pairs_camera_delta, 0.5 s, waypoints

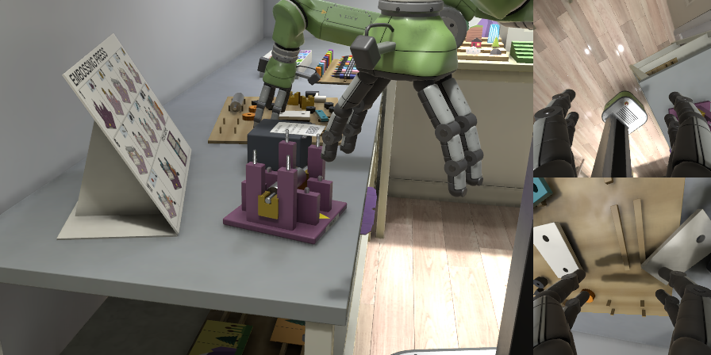R 9 -148 1426, -20 81 55, -23 51 -83, 102, tips 18 -59 147, 18 59 146, -18 59 147, -18 -59 147. L 136 -17 623, 0 93 36, -75 -24 62, 126, tips 18 74 147, 18 -74 147, -18 -74 147, -18 74 147. Base. Camera 1229, 0 -93 -36

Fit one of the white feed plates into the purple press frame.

R: position x=+11 y=-7 z=+11 rotation rx=-0.4 ry=+0.5 rz=-0.1 grip=+1 thumb thumb_x=+0 thumb_y=+0 thumb_z=+0 index index_x=+0 index_y=+0 index_z=+0 middle middle_x=+0 middle_y=+0 middle_z=+0 ring ring_x=+0 ring_y=-1 ring_z=+0 | L: position x=+0 y=+0 z=+0 | base forward=+0 left=+0 turn_left=+0.0
